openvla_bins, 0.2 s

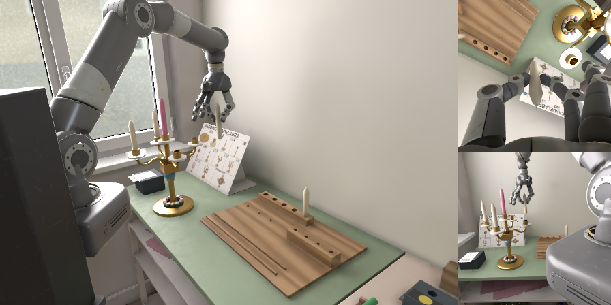R -42 -142 1222, 4 94 34, -90 -12 43, 14, tips 0 -19 175, 30 95 177, 0 18 177, -30 95 176. Base. Camera 1405, -5 -94 -33

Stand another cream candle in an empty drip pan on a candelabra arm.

94 114 138 128 128 129 1 128 128 128 128 128 128 128 128 128 128 128 128 128 128 128
